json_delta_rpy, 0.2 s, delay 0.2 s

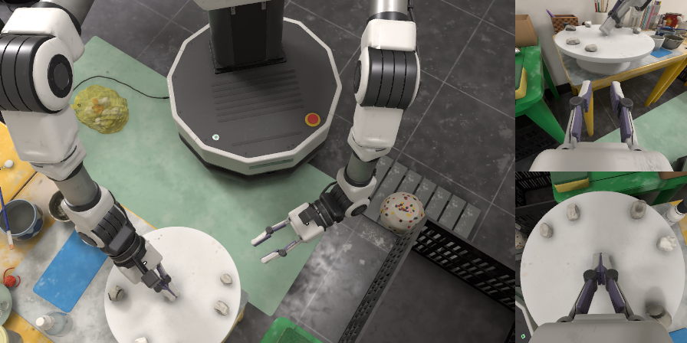R 656 -296 98, 53 36 -76, 57 -82 1, 0. L 601 -94 59, 30 -93 -21, -95 -31 0, 31. Camera 801 -141 1073, -35 6 -93, 20 98 -1

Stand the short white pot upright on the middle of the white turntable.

{"right": {"position": {"x": -7.9, "y": -8.1, "z": 28.2}, "grip": 0.16}, "left": {"position": {"x": 0.8, "y": 0.4, "z": -0.8}}}
